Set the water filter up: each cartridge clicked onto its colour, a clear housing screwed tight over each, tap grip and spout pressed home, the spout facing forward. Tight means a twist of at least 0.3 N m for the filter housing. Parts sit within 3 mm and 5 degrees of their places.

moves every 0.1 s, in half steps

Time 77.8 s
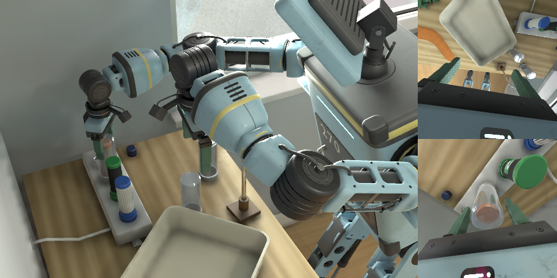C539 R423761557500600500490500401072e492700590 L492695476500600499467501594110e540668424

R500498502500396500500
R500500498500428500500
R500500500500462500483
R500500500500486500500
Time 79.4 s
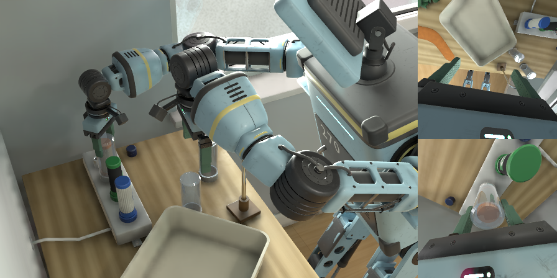C539 R423760557500600500454500411057e492700590 L492695476500600499467501594110e540669424

R500502498500608500500
R500502498500608500500e502498500
R500502498500608500500
R500502498500608500500
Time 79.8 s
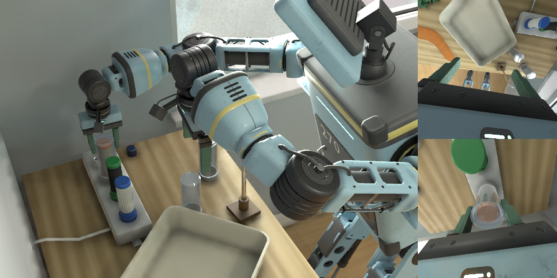C539 R423761557500600500404500473057e492701590 L492695476500600499467501594110e540669424

R500502498500608500500
R500502500500608500500e504498501
R502502500500606502500
R502502499500606500500
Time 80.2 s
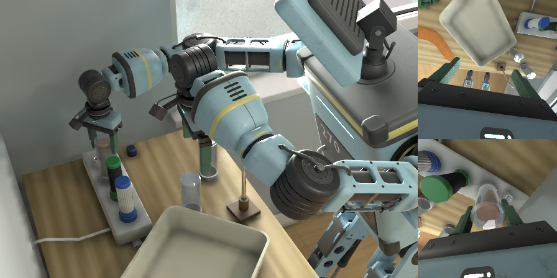C539 R423761557500600500414500551057e492701590 L492695476500600499467501594110e540668424

R502502499500606500500
R502502499500608500500e501498502
R502502499500608500500
R502502499500606500500
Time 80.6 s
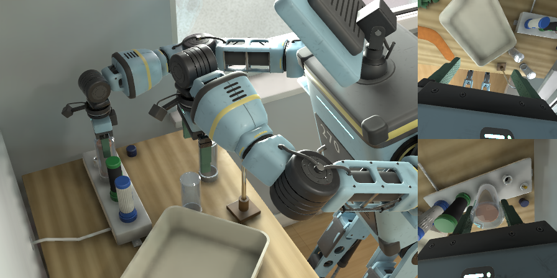C539 R423761557500600500478500598057e492701590 L492695476500600499467501594110e540669424

R502502499500606500500
R502502499500608500500
R502502499500608500500e501498502
R502502499500606500500
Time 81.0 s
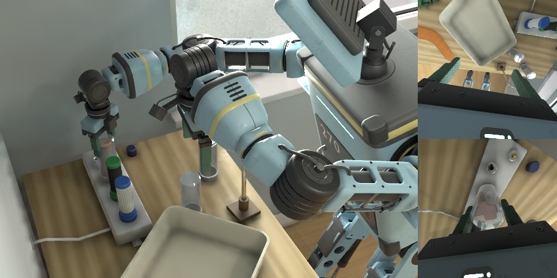C539 R423761557500600500556500583057e492701590 L492695476500600499467501594110e540669424

R502502499500606500500
R502502499500608500500
R502502499500608500500e501498504
R502502499500608500500
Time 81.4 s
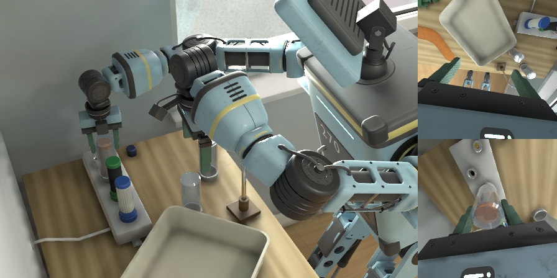C539 R423761557500600500599500516057e492702590 L492695476500600499467501594110e540669424

R502502499500606500500
R502502499500606500500
R500502498500602500500
R500502498500574500500e502498500
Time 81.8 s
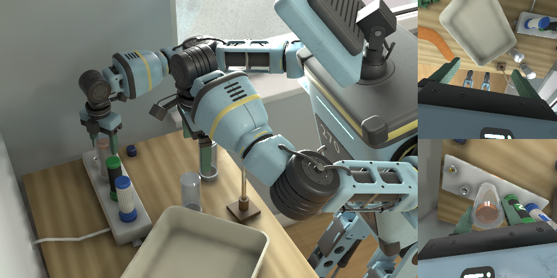C539 R423761557500600500582500443057e492702590 L492695476500600499467501594110e540669424

R500502498500544500493
R500502498500526500500
R500502498500518500500
R500502498500514500504
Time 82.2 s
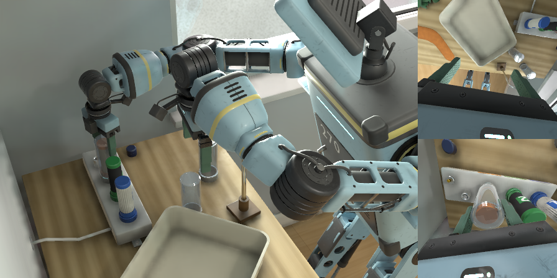C539 R423761557500600500570500428057e492702590 L492695476500600499467501594110e540669424

R500502498500512500500
hold
hold
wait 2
R500502498500498500515
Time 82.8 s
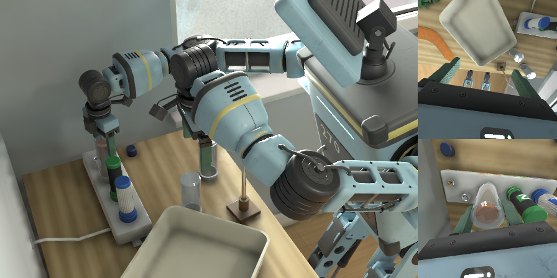C539 R423761557500600500567500426057e492702590 L492695476500600499467501594110e540669424

R500502498500488500500
R500500498500454500500
R498498500500418502500
R500500502500400502500
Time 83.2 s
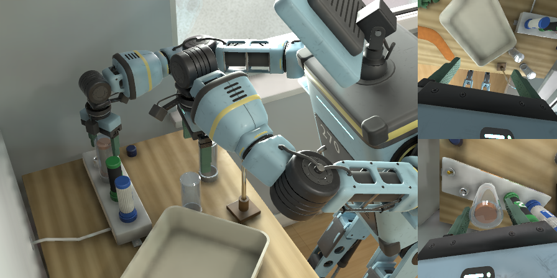C539 R423761556500600500588500452072e492702590 L492695476500600499467501594110e540669424

R500502502500398500500e500494500
R500500500500396500500
R500498498500394500500
R500500500502394500500
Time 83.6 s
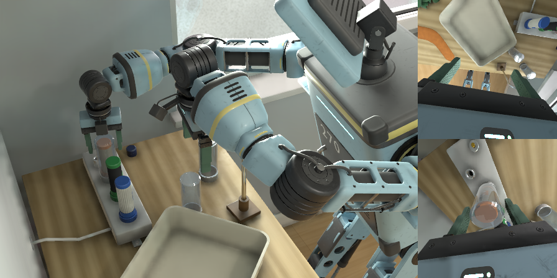C539 R423761556500600500596500528072e492702590 L492695476500600499467501594110e540669424

R500500500502396500500
R500500500500394500500e500494498
R500502502500394500500
R500500500500396500500
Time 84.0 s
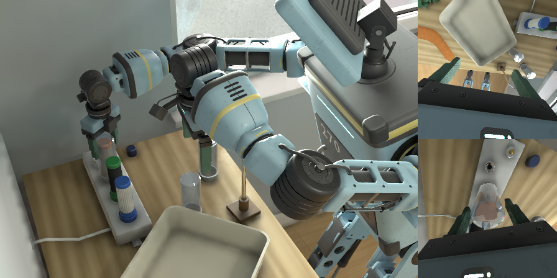C539 R423761557499600500547501588072e493701590 L492695476500600499467501594110e540668424

R502504500502394499500
R500498500500394500500
R500498500500400500500e500494502
R500500500500432500500
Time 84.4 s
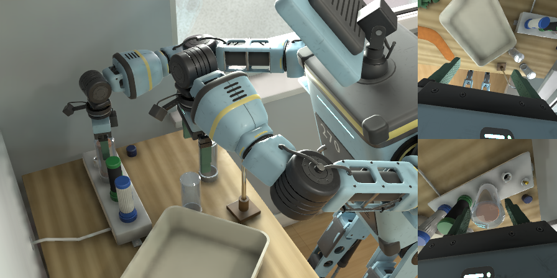C539 R423761557500600500470500595072e492701590 L492695476500600499467501594110e540668424

R498500500500466500483
R500500500500488500500
R500500500500496500500
hold
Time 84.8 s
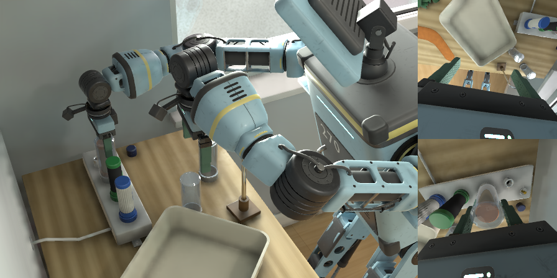C539 R423761557500600500455500590057e492701590 L492695476500600499467501594110e540668424

hold
hold
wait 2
R500502498500544500500
R500502498500588500500
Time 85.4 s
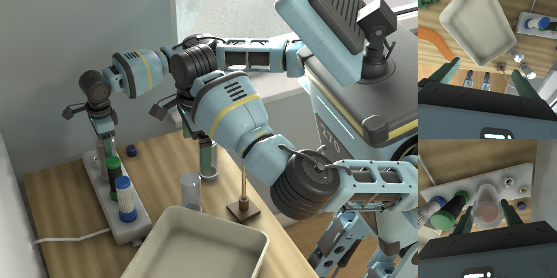C539 R423761557500600500467500594057e492701590 L492695476500600499467501594110e540668424

R500504498500604500500
R500504498500604500500e500498502
R500502498500606500500
R500502498498602500500
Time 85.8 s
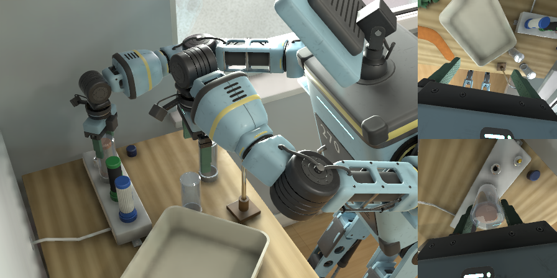C539 R423761557500600500541500591058e492702590 L492695476500600499467501594110e540669424

R500502498500576500500
R500500500500546500495
R500500498498530500500
R500500500500524500493
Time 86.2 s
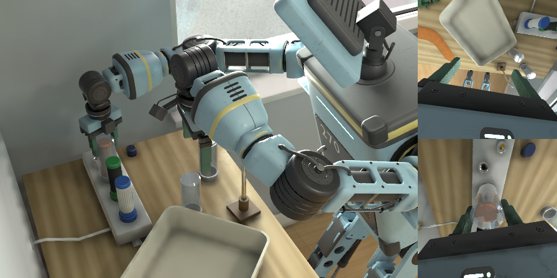C539 R423762557500600500573500568057e492702590 L492695476500600499467501594110e540669424

R500500500500522500504
R500500498500520500500
R500500500500516500500
hold
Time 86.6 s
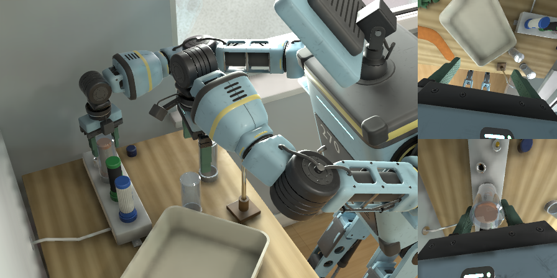C539 R423762557500600500578500562057e492702590 L492695476500600499467501594110e540669424

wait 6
R500500502
hold
hold
R500500502500506500515
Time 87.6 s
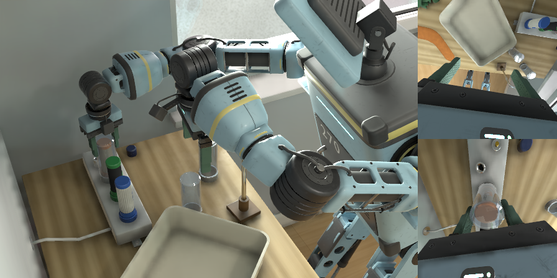C539 R423762556500600500579500562058e492702590 L492695476500600499467501594110e540669424

hold
hold
hold
hold
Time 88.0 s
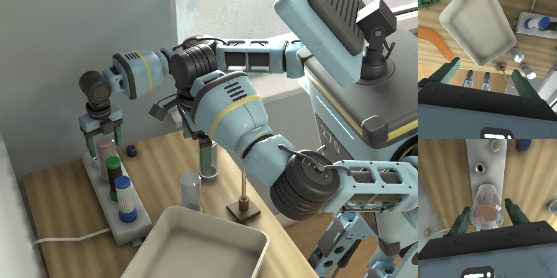C539 R423762557500600500580500560072e492702590 L492695476500600499467501594110e540669424

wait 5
R500500498
hold
hold
hold
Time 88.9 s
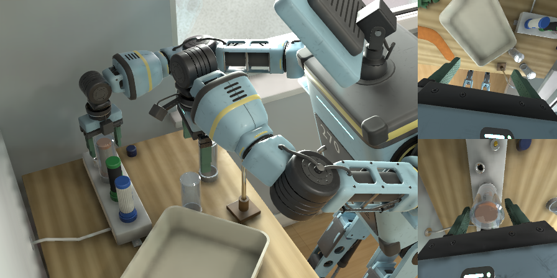C539 R423762557500600500580500559072e492702590 L492695476500600499467501594110e540669424

R500500500500454500500e500494500
R500500500500408500500
R500500500500392500500
R500502502500390500500
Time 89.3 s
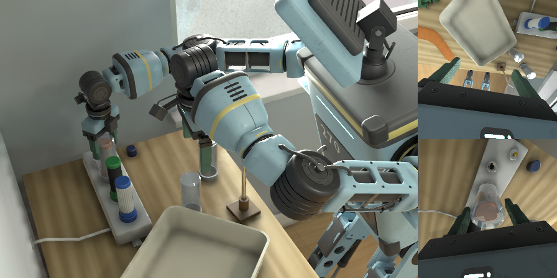C539 R423762556500600500538500593072e492702590 L492695476500600499467501594110e540669424

R500500500500390500500e500494500
R500500500500390500500
R500500500500390500500
R500502500500390500500
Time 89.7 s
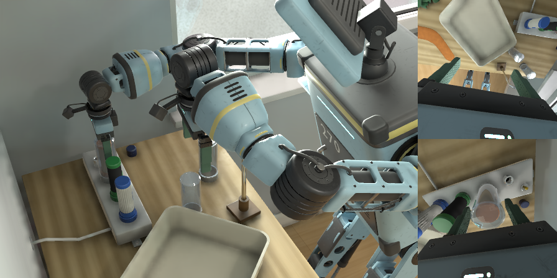C539 R423762557500600500456500590072e492702590 L492695476500600499467501594110e540669424

R500500500500390500500
R500496500502396500500e500492502
R500478500502426500500
R502456500500456500500
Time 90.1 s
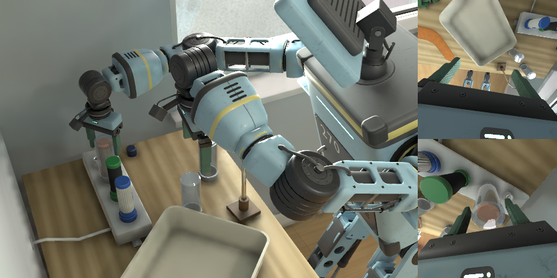C539 R423760557500600500408500539072e492700590 L492695476500600499467501594110e540669424

R508436502500468500500
R518428504500470500511
R545442509500468500500
R573468513500466500500
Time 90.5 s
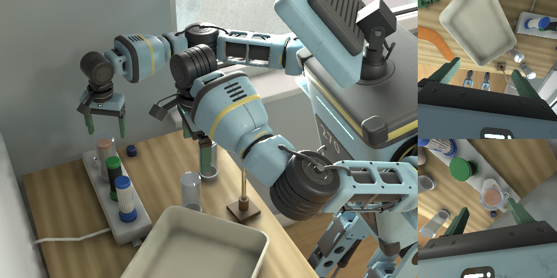C539 R428746557500600500401500515083e494695598 L492695476500600499467501594110e540669424

R589494517500466500500e535496586
R594506518500466500500e540498583
R595512516500466498500
R595514516500466498500
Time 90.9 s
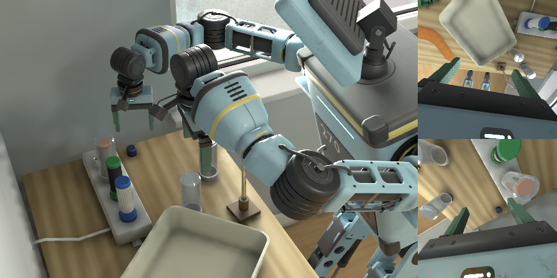C539 R448746561499600500401499489083e503695616 L492695476500600499467501594110e540669424

R595512516500464498500
R595514516500464498500
R597516516499466498500
R594514518499466498500
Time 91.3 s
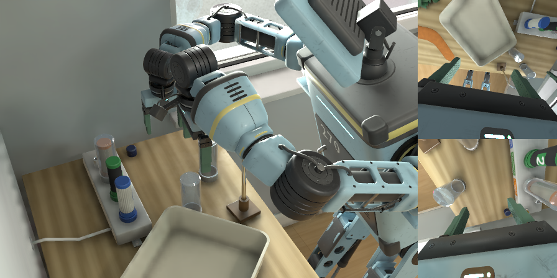C539 R469748564499600500407499462083e512696628 L492695476500600499467501594110e540669424

R594514518500466498500
R593514516500466498500e546494541
R585518514500466498500
R573520513500468498500
